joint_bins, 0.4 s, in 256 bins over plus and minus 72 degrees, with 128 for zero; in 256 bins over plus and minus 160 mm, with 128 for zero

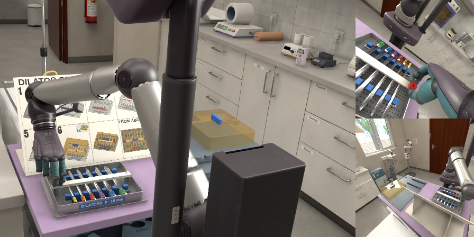R joints -16 42 14 69 9 102 -150, 460 216 57, 0 0 -100, -100 4 0, 20, tips 14 29 124, 24 64 125, 6 64 125, -10 40 62, -21 39 56. Torso joints 609. Base. Camera -612 480 679, 80 -47 -36, -48 -87 8

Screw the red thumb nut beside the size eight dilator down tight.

136 113 119 152 159 94 169 12 128 129 128 128 127 128 128 127 128 128 129 125 129 129 127 128 128 128 128
